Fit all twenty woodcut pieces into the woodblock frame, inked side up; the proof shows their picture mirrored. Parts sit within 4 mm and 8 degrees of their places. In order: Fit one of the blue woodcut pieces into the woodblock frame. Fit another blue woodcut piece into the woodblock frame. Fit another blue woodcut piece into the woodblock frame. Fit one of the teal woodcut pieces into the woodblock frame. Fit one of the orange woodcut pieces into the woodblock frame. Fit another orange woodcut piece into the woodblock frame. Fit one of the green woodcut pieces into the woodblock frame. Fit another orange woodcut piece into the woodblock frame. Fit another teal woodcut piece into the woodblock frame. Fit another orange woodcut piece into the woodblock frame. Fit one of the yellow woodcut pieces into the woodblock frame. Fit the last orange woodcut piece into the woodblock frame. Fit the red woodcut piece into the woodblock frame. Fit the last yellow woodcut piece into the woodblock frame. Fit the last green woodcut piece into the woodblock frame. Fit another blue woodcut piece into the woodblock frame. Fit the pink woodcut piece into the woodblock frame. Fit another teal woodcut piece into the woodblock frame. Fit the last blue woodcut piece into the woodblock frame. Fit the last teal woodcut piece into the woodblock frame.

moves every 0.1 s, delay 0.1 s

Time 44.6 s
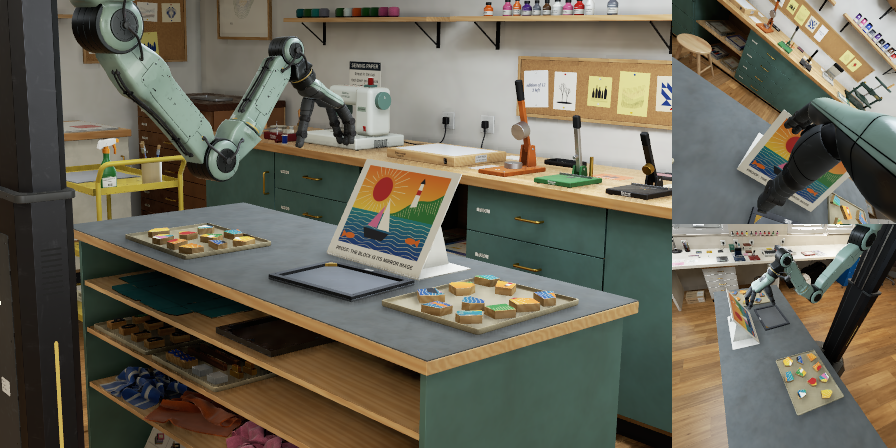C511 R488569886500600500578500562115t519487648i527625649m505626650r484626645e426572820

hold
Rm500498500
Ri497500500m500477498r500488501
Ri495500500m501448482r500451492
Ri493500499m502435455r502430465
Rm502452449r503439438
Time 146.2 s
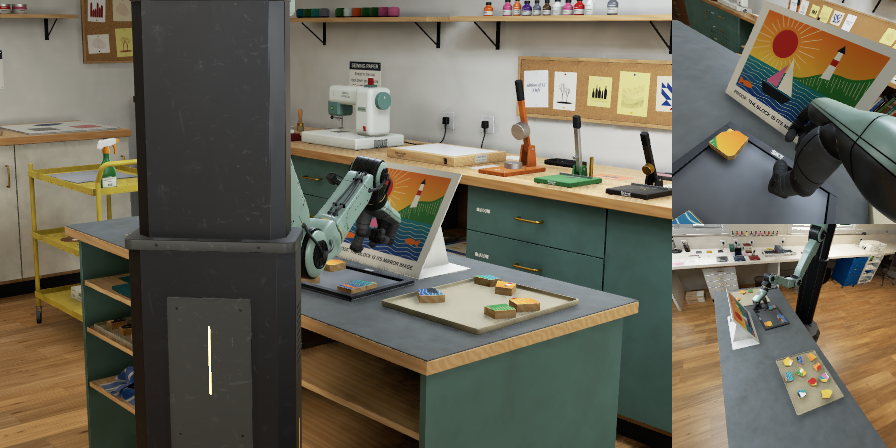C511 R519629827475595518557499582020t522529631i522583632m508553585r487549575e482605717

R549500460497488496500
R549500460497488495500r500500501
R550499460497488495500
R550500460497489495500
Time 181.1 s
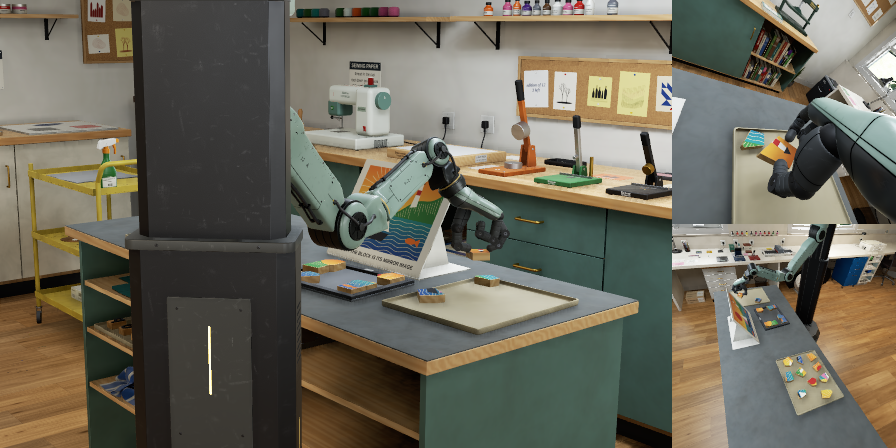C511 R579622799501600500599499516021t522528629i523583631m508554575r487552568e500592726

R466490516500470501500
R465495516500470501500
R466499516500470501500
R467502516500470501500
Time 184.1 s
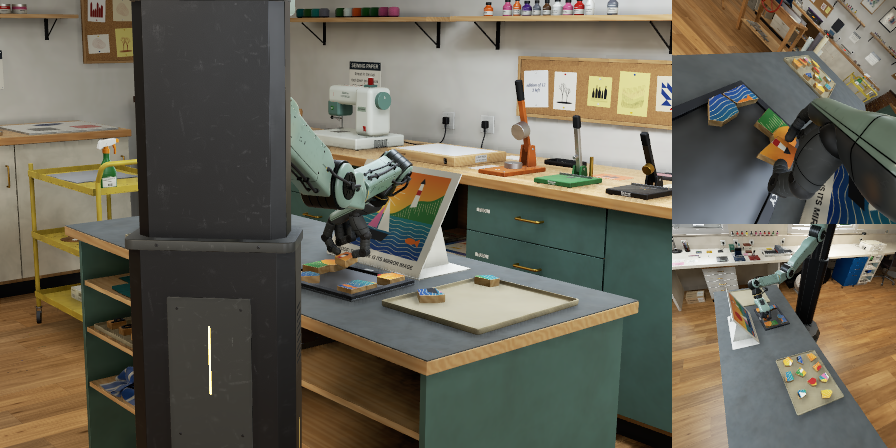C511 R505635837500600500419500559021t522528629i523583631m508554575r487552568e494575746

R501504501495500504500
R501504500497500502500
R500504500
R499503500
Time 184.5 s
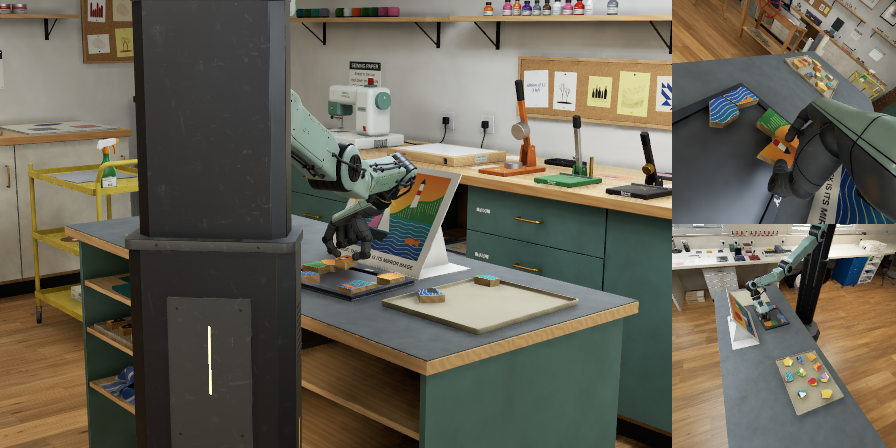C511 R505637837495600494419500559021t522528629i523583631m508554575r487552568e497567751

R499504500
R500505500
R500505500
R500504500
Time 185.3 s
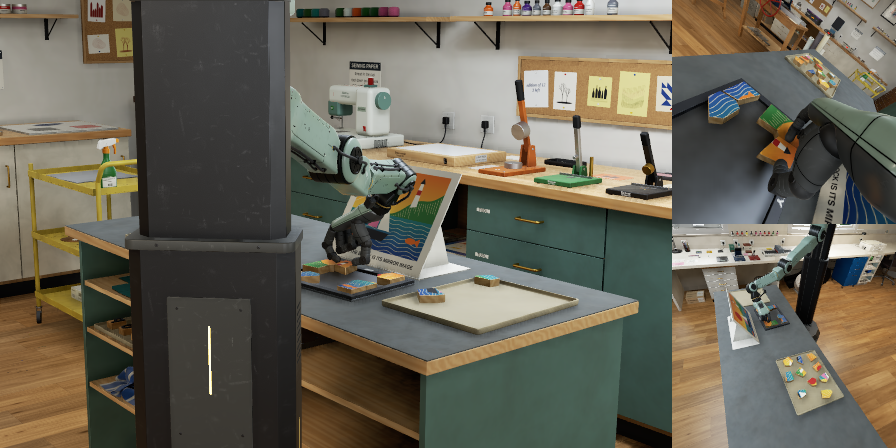C511 R505640838495600494419500559021t522528629i523583631m508554575r487552567e498563753

R500500501
hold
R500500501
hold
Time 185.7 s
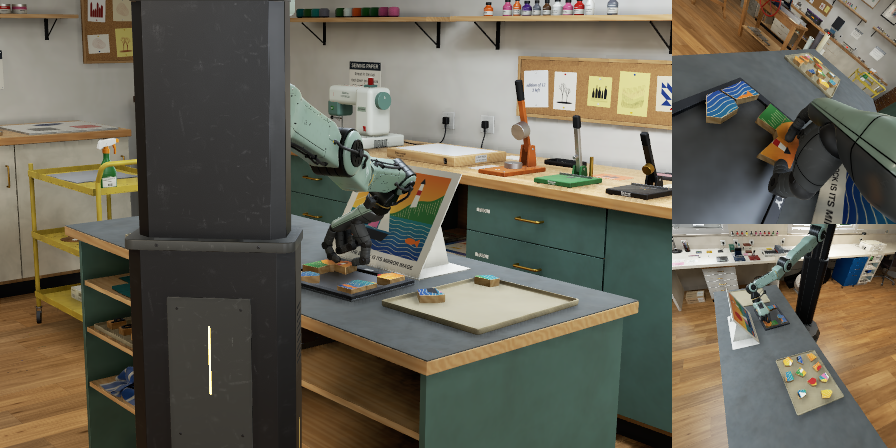C511 R505641839495600494419500559021t522528629i523583631m508554575r487552567e498560754

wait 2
Rt500504499i501496499
Rt499500500i500499500
Rt500499500i500501500
hold
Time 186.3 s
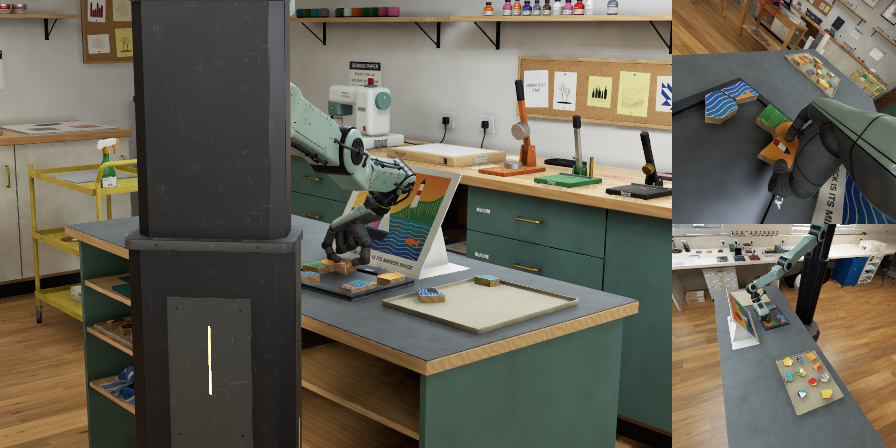C511 R505641839496600494419500559021t522528629i523583631m508554575r487552567e498559755

Rt500498500i499502500
Rt500498500i499502500
Rt500497500i499505500
hold
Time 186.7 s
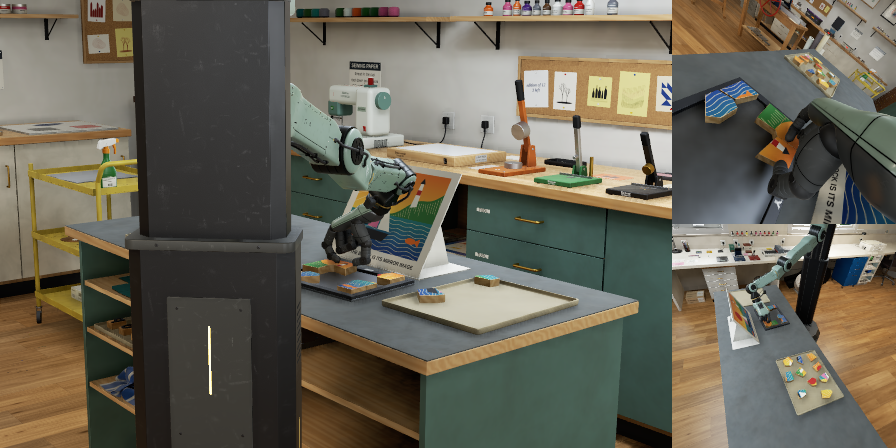C511 R505641839496600494419500559023t522526629i522584631m508554575r487552567e498559755

hold
hold
R500498500
R500494500
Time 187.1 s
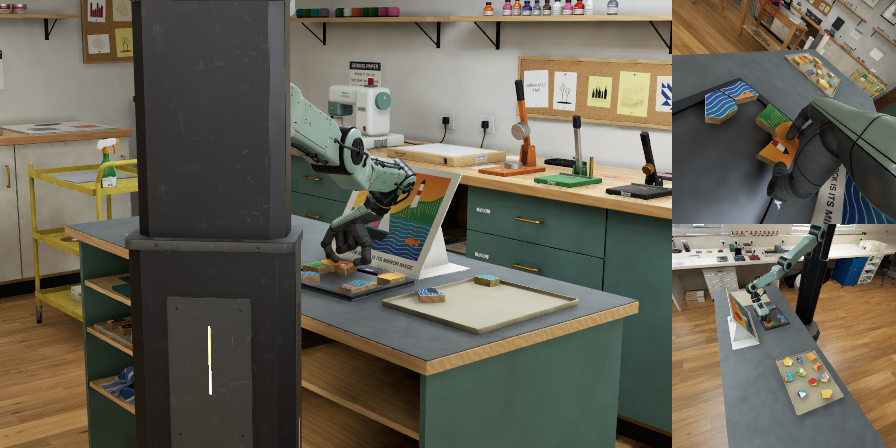C511 R505641839496600494419500559027t522524629i522588631m508554575r487552567e498559755

R500491500m500499505r500498505
R499490499m500499507r500498506
R499492499i500499500m500501508r500499508
R500496500m500500507r500499507
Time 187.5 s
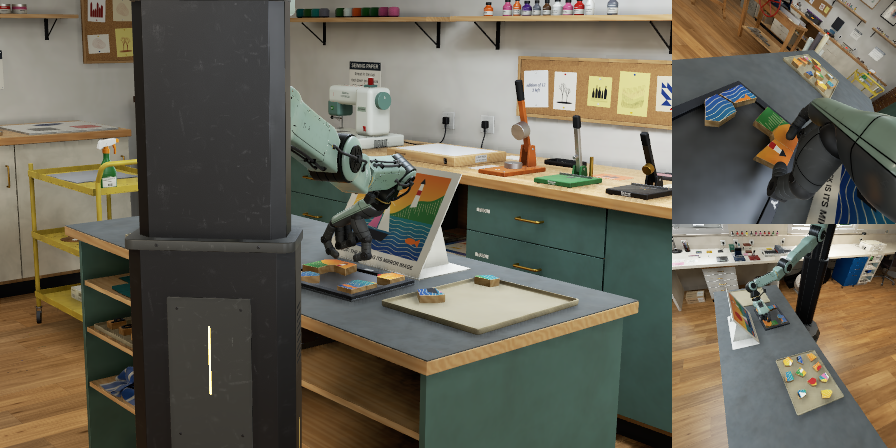C511 R505637839496600494419500559027t522524629i522588631m508553580r487550571e497563753

Rm500500507r500499506
Rm500499505r500499504
hold
R500497499m500500501
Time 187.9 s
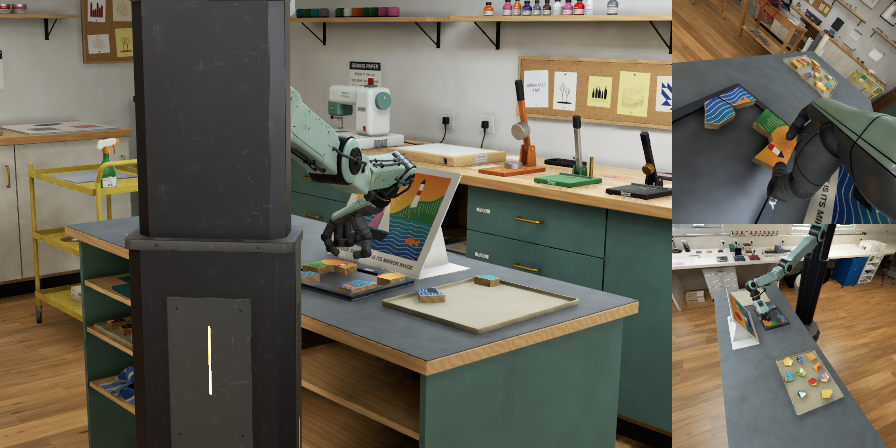C511 R505636839496600494419500559026t522524629i522587631m508553588r487549579e497564753

R500492499
R505487497501501500500
R513482493502503499500
R519480488502504498500
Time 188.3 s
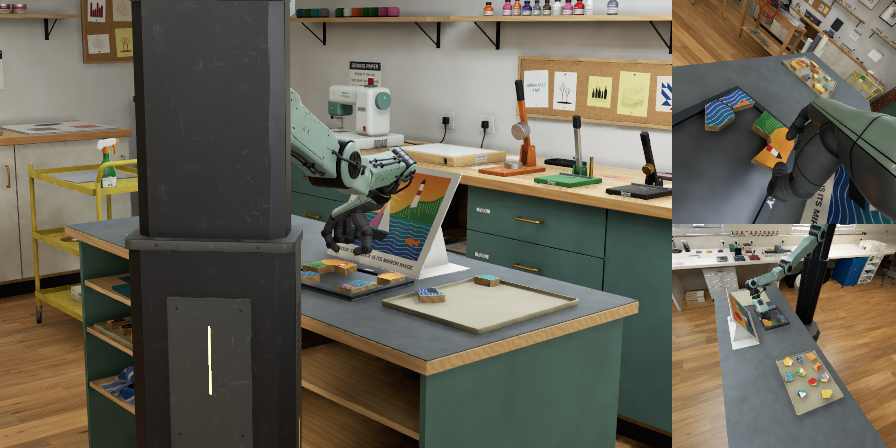C511 R505633838496600495420500559026t522524629i522587631m508553589r487549579e497567751

R527480482503505497500
R533481479504506497500
R538482475504508496500
R545483471505509495500
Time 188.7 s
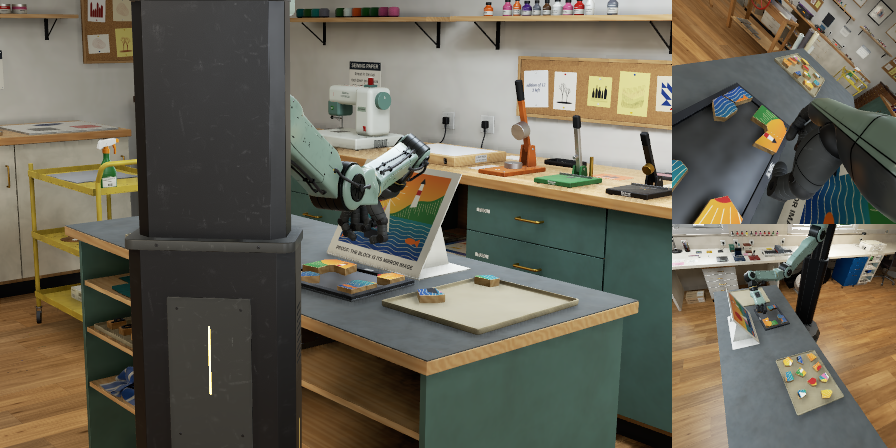C511 R517624832500600501424499565026t522524629i522587631m508553589r487549579e500577742

R550487469505510494500
R553493468505510494500
R555500471505511493500
R557505476505511492500
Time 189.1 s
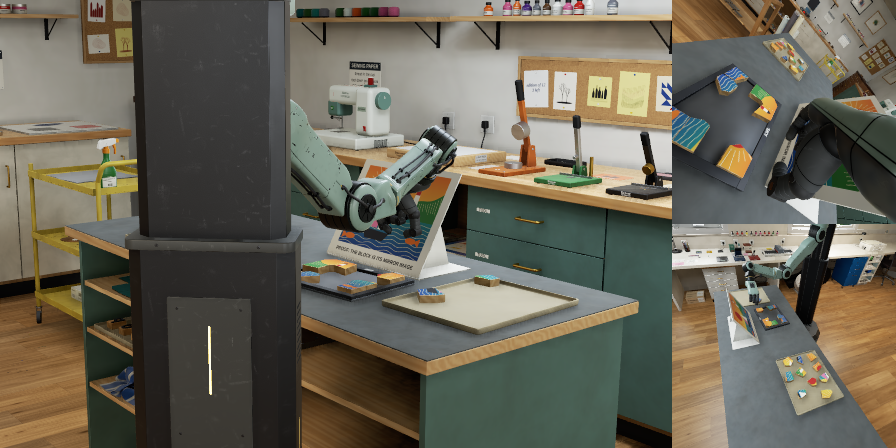C511 R538618819509599509435499576026t522524629i522587631m508553589r487549579e505585730

R558508481505511492500
R558513487505511492500
R558517493504510491500
R558519498504510491500
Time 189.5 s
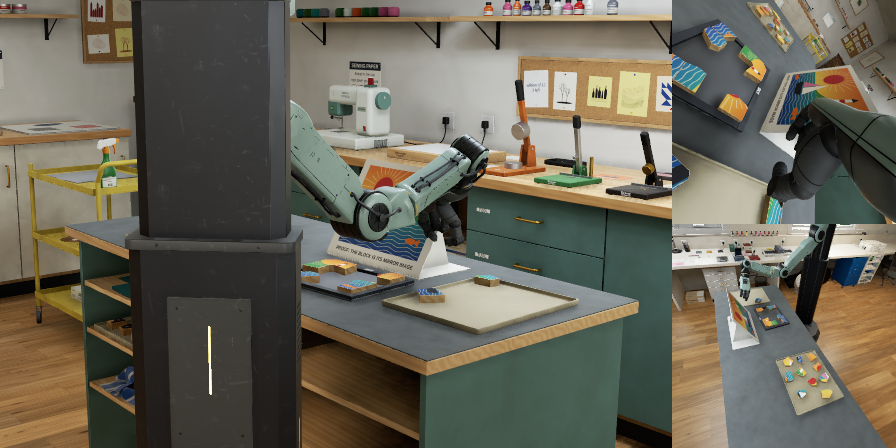C511 R565622811521597514448499586026t522524629i522587631m508553589r487549579e512586722

R552521500504510492500
R537525500502507493500
R523523501501504495500
R511517501501503497500
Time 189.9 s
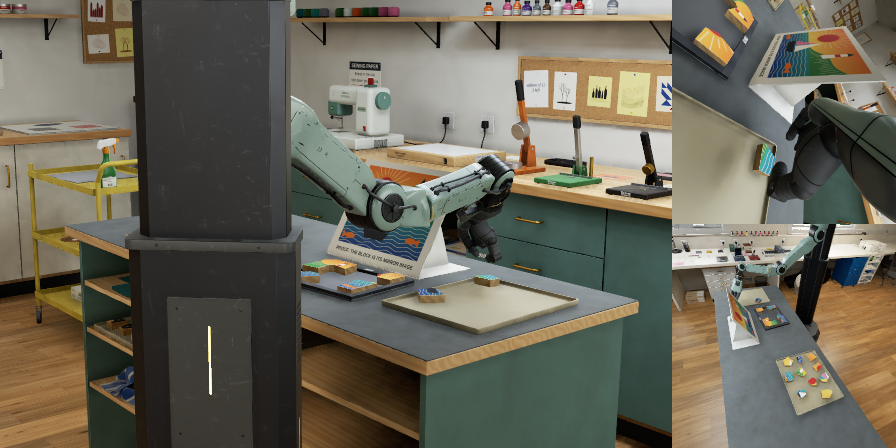C511 R587631811533593514460500592026t522524629i522587631m508553589r487549579e518581722

R504510500
R500506500
hold
hold
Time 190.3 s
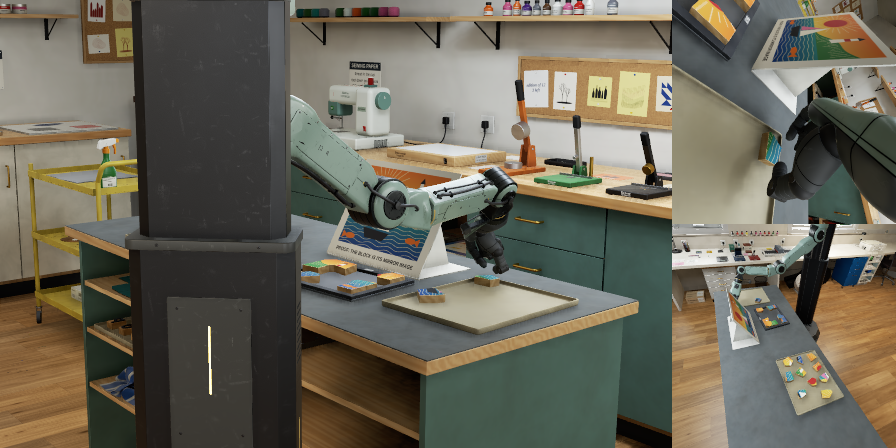C511 R590637811535593514463500593026t522524629i522587631m508553589r487549579e519580722

R500500500500500499500
hold
hold
hold
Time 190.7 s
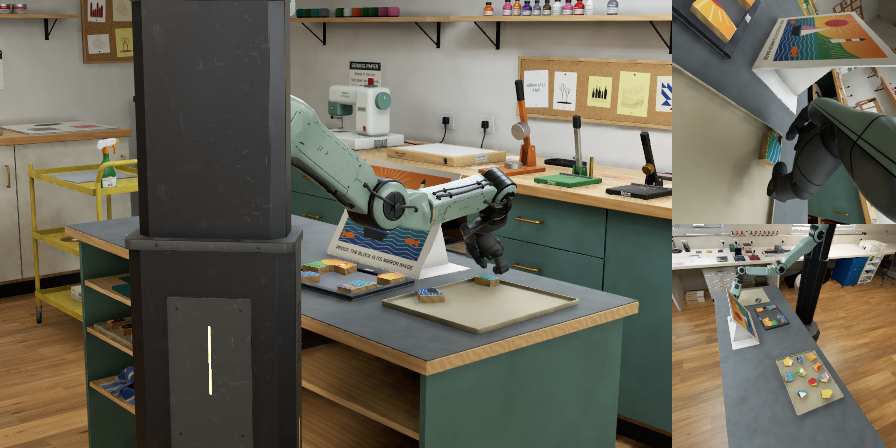C511 R590637811536592514463500593026t522524629i522587631m508553589r487549579e519581722

R499504500
R499508500
R499510500
R499508501
R499506501
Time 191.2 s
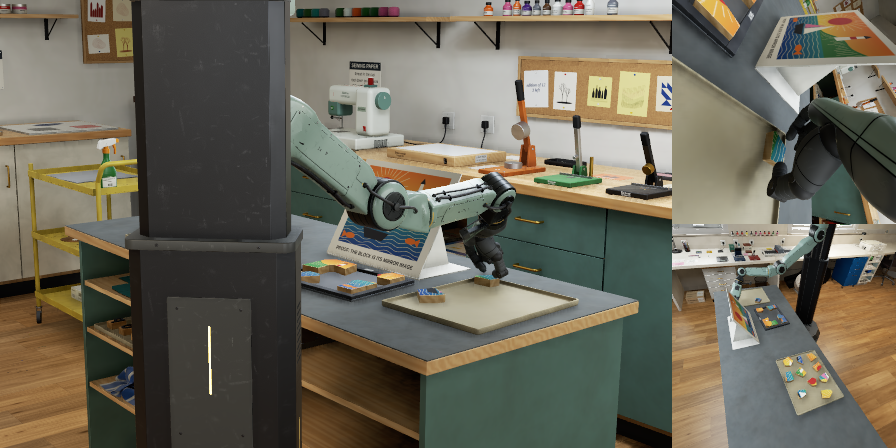C511 R590640811536592514463500593026t522524629i522587631m508553589r487549579e519581722

R500503500
R500501500
hold
hold
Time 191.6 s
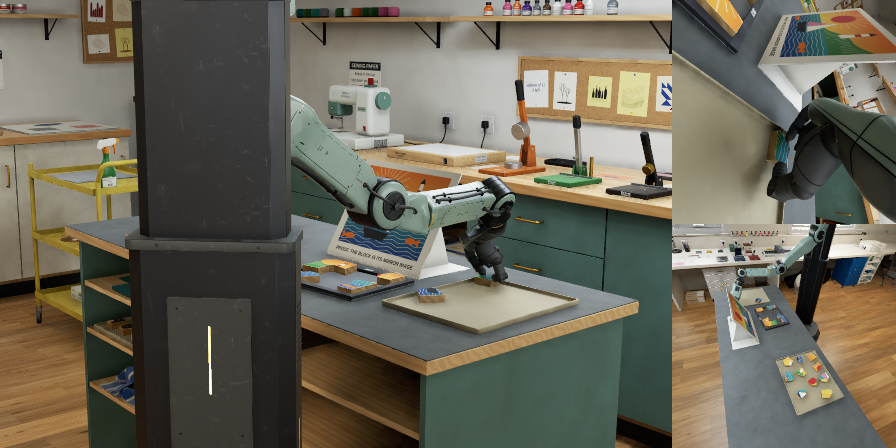C511 R590641811536592514463500593026t522524629i522587631m508553589r487549579e519581722

Rt501504500i501496500
Rt501506500i501495500
Ri501495500
Rt500503499i500495500
Rt500498499i500499499
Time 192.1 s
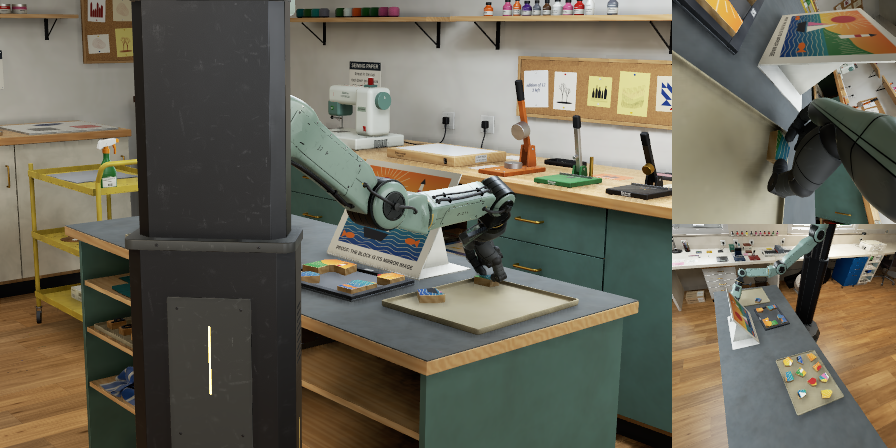C511 R590641811536592514463500593020t523529629i523583631m508553589r487549579e519581722

Rt500501499i500497499m500500499r500500499
Rt500504498i501496498m500500496r500500496
Rt500505498i501495498
Rt500506498i501493498m500500496r500500496
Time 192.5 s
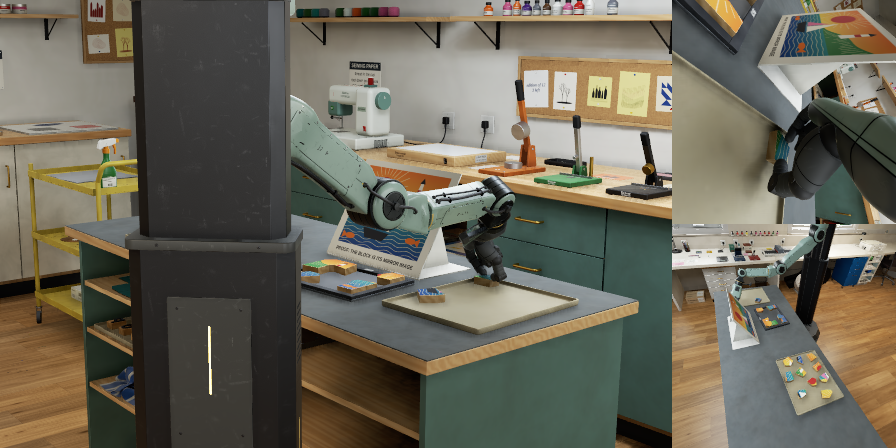C511 R590641811536592514463500593019t522529629i523582630m508553587r487549577e519581722

Rt500503499i501494499m500500496r500500497
Rt500502499i501495499m500500496r500500497
Rm500500496r500501497
Rm500500496r500501497
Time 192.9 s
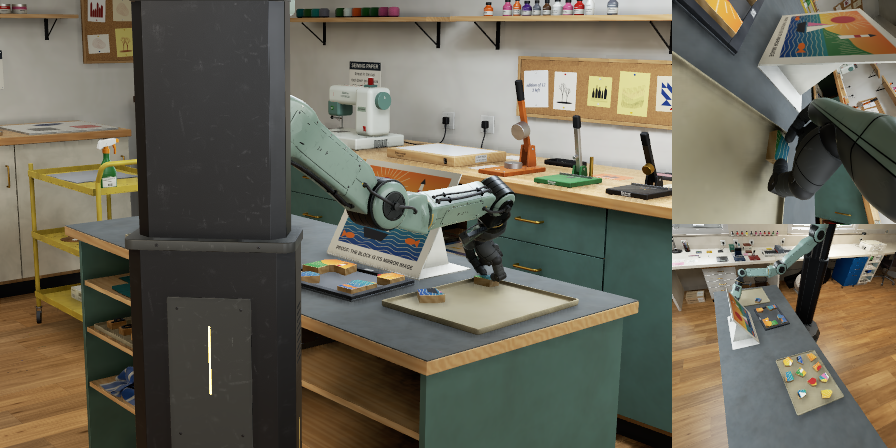C511 R590641811536592514463500593019t523529629i523582631m508553582r487549573e519581722

hold
hold
R500497500
R500493500
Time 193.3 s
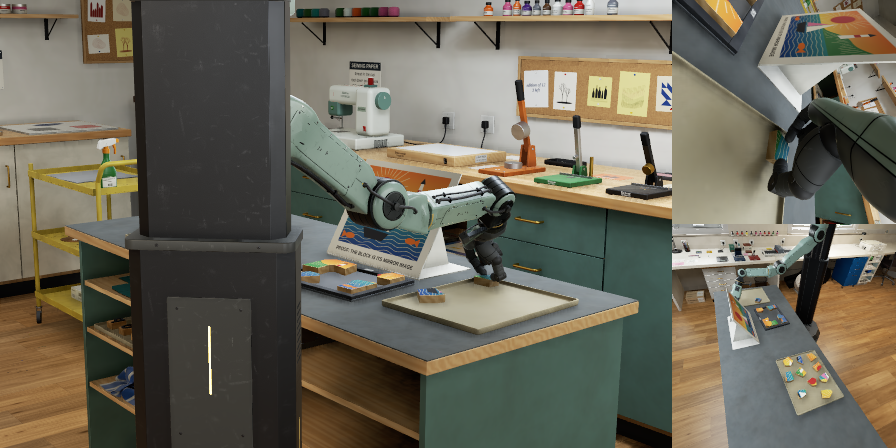C511 R590641811536592514463500593019t523529629i523582631m508553579r487550570e519581722

R500487500
R500483499
R500481496500502500500
R500483492500505500500
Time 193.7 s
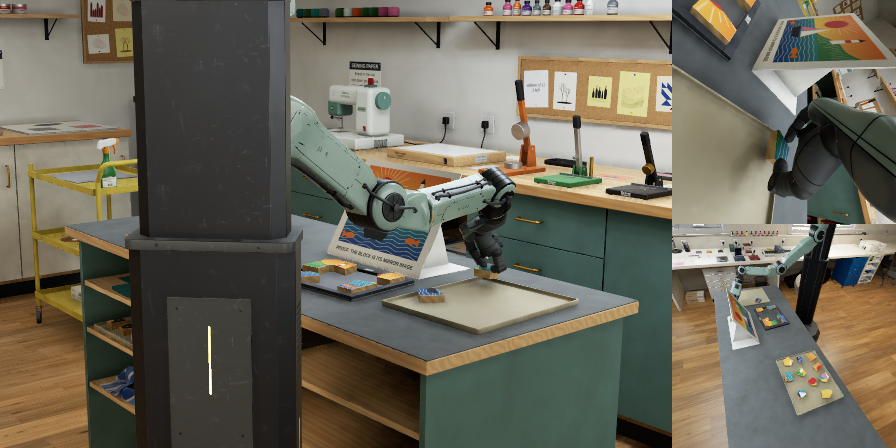C511 R590635811536592514463500593019t523529629i523582631m508553579r487550570e518581722

R499486484500511500500t500503499r500501499
R499490476500516500500i501494498m500501499
R499493468500521500500t500504498i501493497m500501498r500501498
R500496462500525500500t500506498i501492497
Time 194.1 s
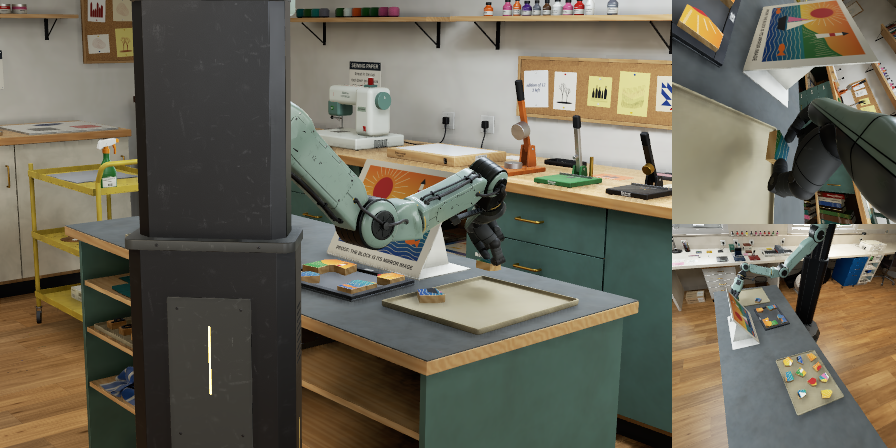C511 R590630802538592508481500598019t523529629i523582631m508553578r487551570e513589717

R499499458500528500500r500501498
R499500457499529500500t500507498i502491497m500500499
R500500457499529500500t500507497
R500500456499530500500
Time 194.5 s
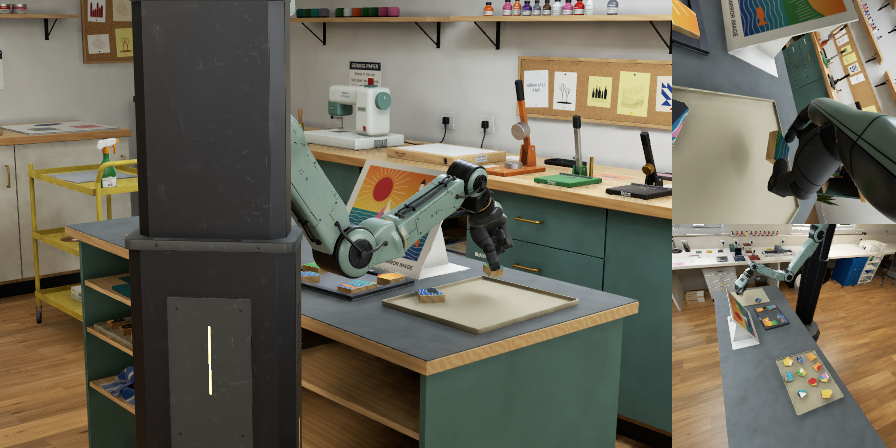C511 R590629783538592492523499597020t523529629i523582631m508554576r487552567e503601707

R500501456499530500500
R501501456499530500500
R501501456498530500500
R501500456498530500500
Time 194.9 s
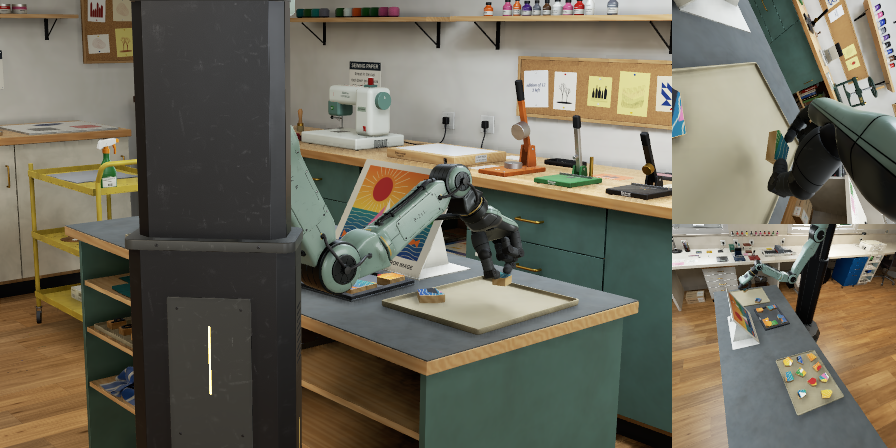C511 R590629762530593477563499577020t523529629i523582631m508554576r487552567e495607701

R501500456499530500500
R501500455499529500500
R501498455498529500500
R501496454498530500500
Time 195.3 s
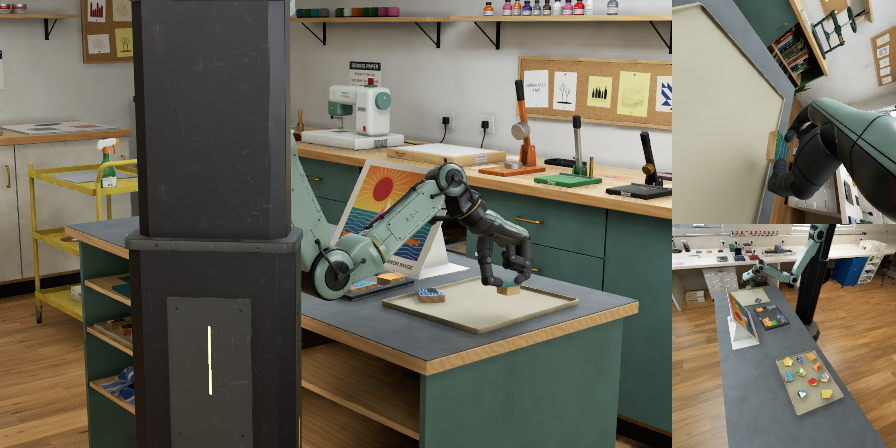C511 R590629742516593466591499542020t523529629i523582631m508554576r487552567e492609698

R502495454498530500500
R502495455499530501500
R502496454499530501500
R502496454498529500500
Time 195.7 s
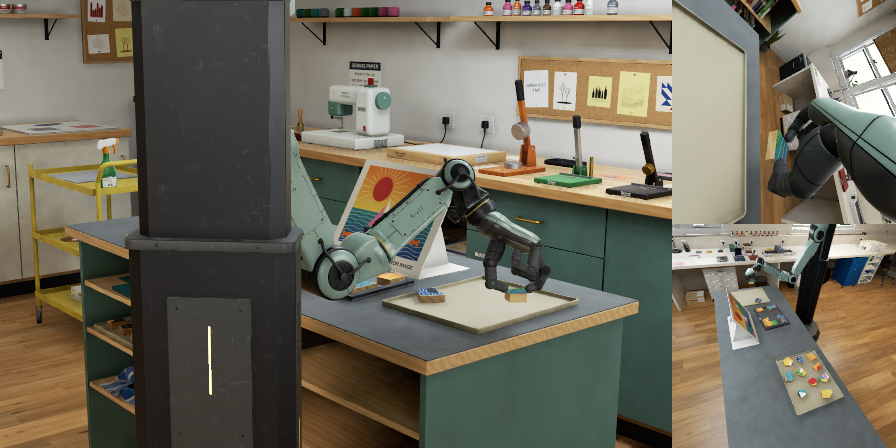C511 R590627722499593463600500498020t523529629i523582631m508554576r487552567e494609697

R501496460498526500500
R501496468499521501500
R501497478499514501500
R501499486499508500500
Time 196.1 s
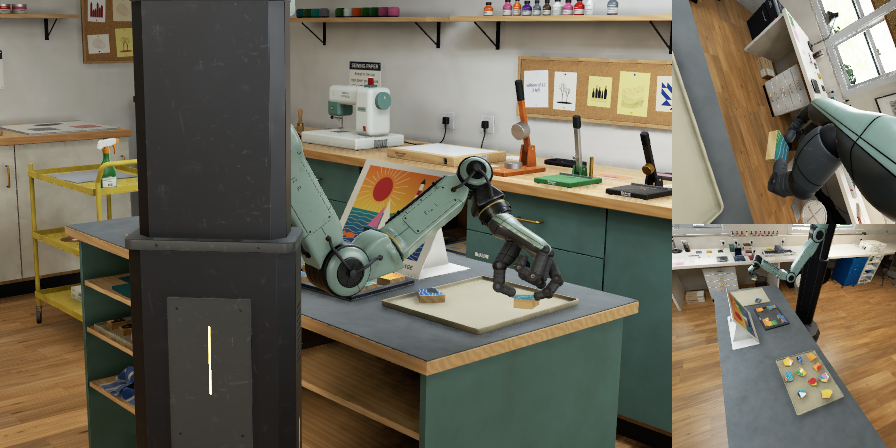C511 R590625706486593465593500463020t523529629i523582631m508554576r487552567e500607696

R500500494499504500500t500506498i501492497
Rt500503498i501494497
Rt500502499i501495498r500500501
Rm500500501
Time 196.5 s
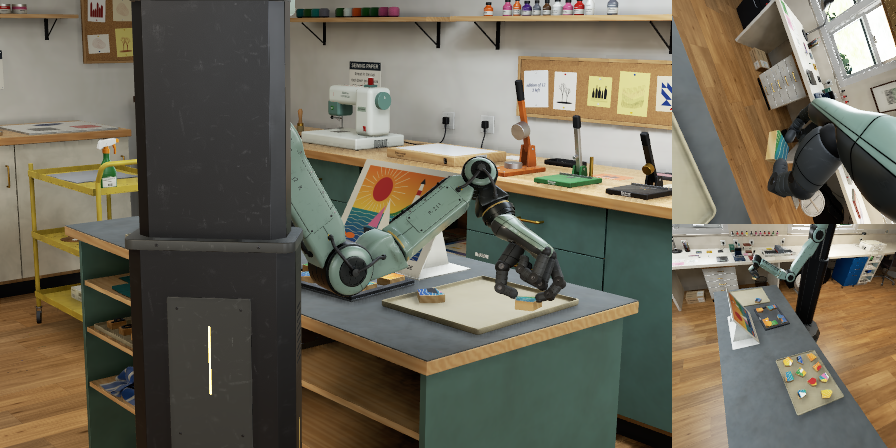C511 R590625703484592465591500458020t523529629i523582631m508554576r487552567e501606695

Ri500495498m500500502r500499502
hold
hold
B500500501
B500500506
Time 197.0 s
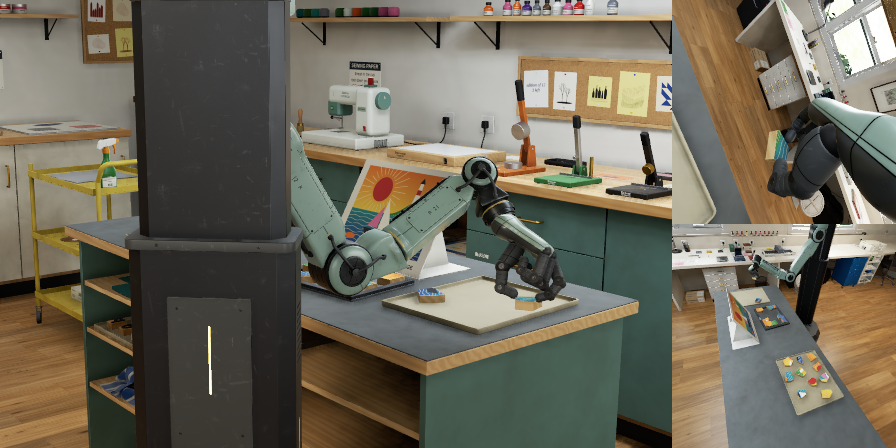C511 R590625703484592465591500458020t523529629i523582631m508554578r487551569e501606695

B500500515
B500500525
B500500533
B500500540
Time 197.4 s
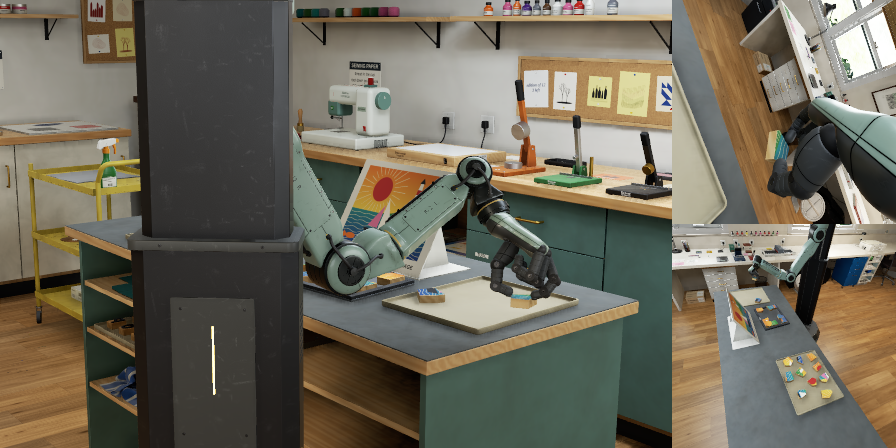C511 R588625709485592464593500462020t523529629i523582631m508554578r487551569e499606697

R500499501 B500500546
B500500552
R499500501 B500500557
B500500561
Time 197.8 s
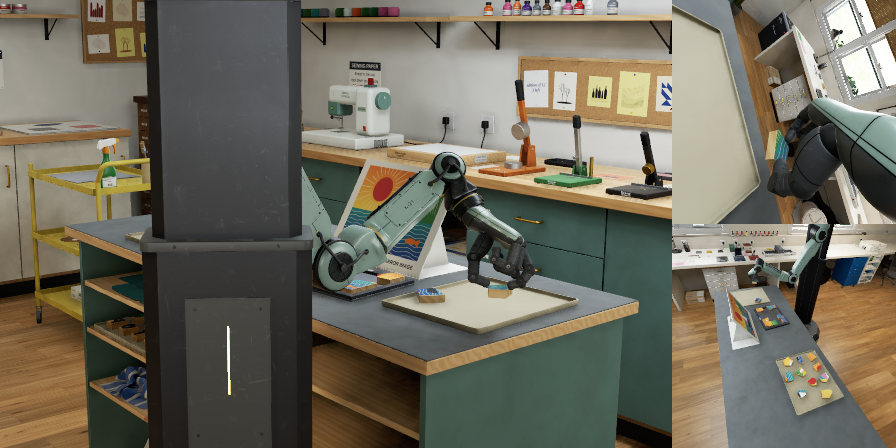C511 R578625727490592462597500475020t523529629i523582631m508554578r487551569e493606703

B500500563
B500500565
B500500565
B500500564
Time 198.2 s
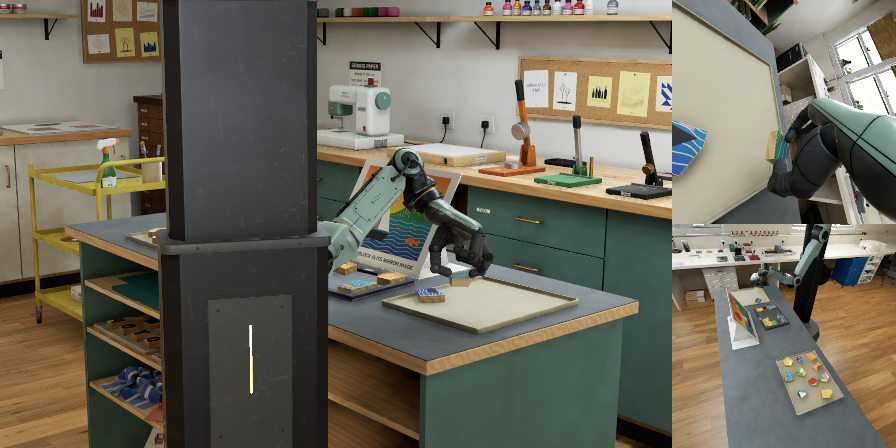C511 R561625749498592461600500494020t523529629i523582631m508554578r487551569e482606709

B500500562
B500500558
B500500554
B500500548
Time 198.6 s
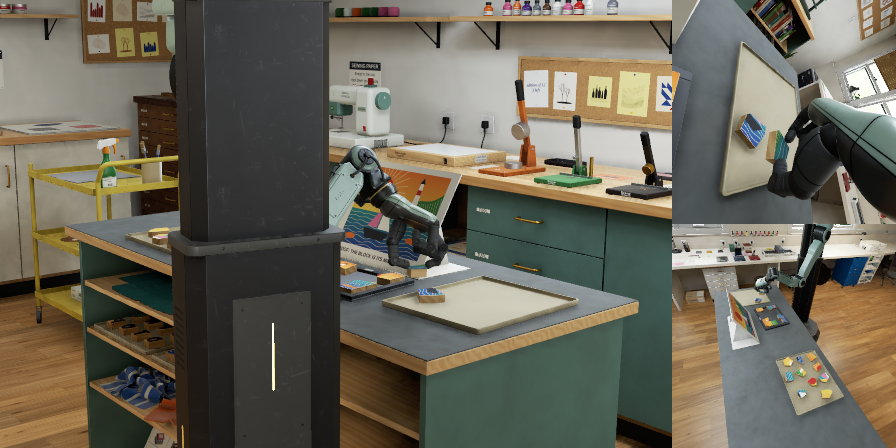C511 R541625768505592461599500514020t523529629i523582631m508554578r487551569e470606713

B500500541
B500500534
R501500499 B500500526
B500500518
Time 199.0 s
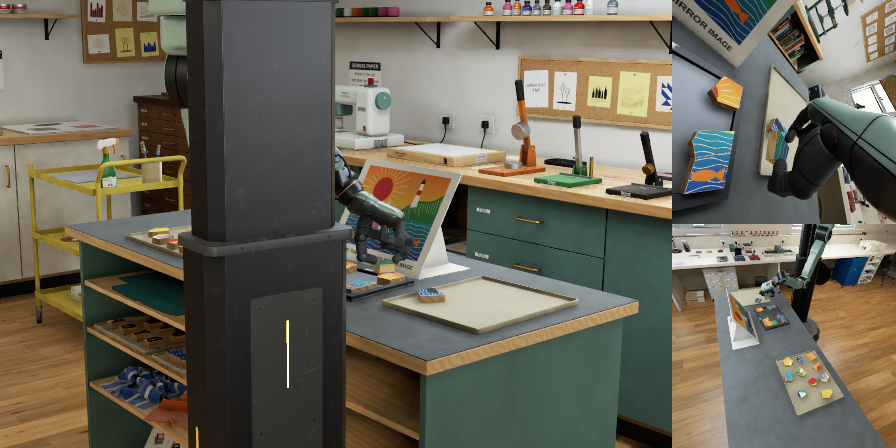C511 R525625778510592463596500526020t523529629i523582631m508554578r487551569e462606715

R502500499 B500500509
hold
hold
B500500500
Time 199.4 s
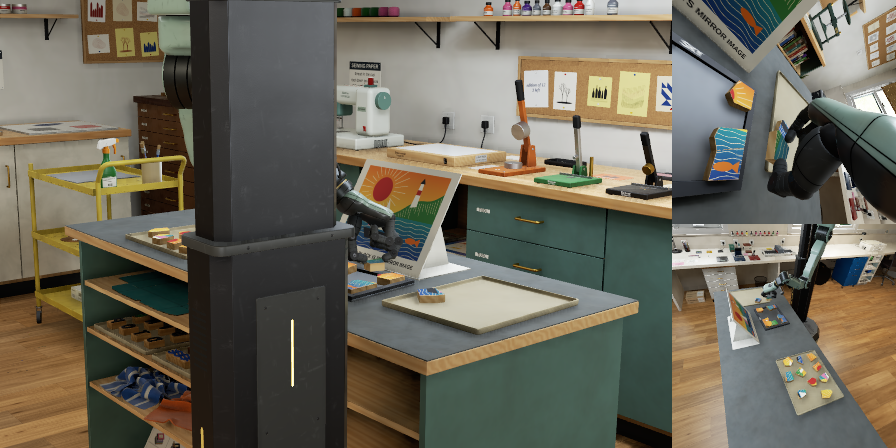C511 R521625780512592463595500530020t523529629i523582631m508554578r487551569e460606715

B502500500
B506500500
B513500500
B519500500
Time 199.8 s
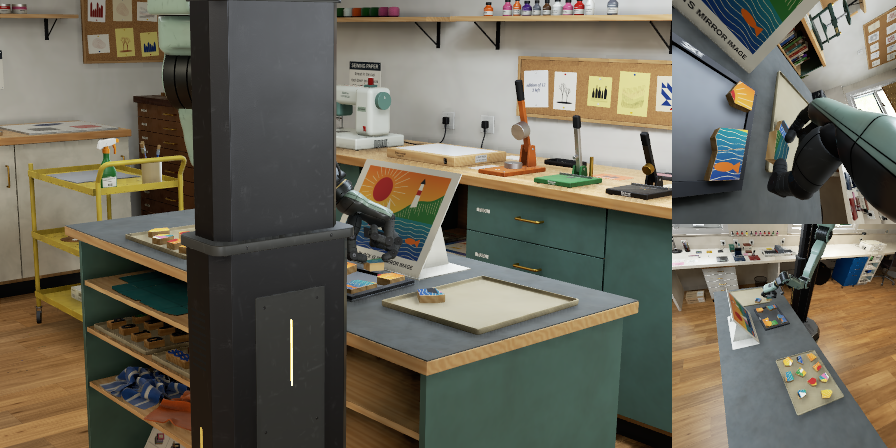C511 R520625781511592463595500530020t523529629i523582631m508554578r487551569e459606716

B526500500
B532500500
B537500500
Rt499502499i501495498m500499501 B542500500
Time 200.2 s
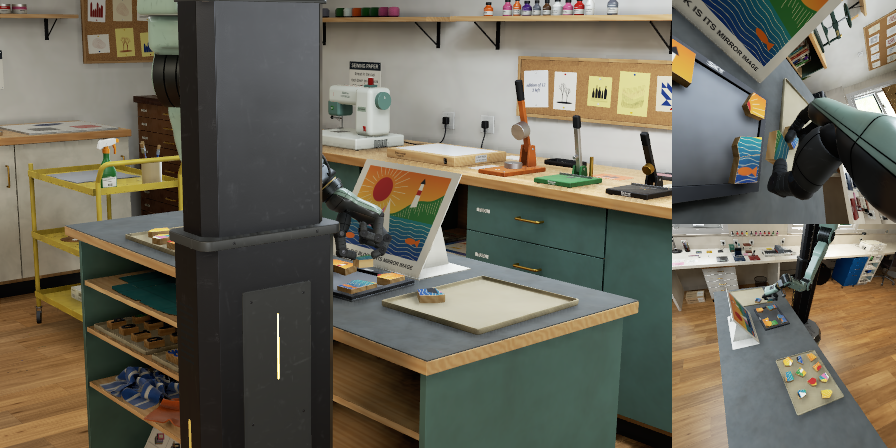C511 R514625790511592463595500530020t523529629i523582631m508554578r487551569e453606724

B547500500
B551500500
B554500500
B558500500
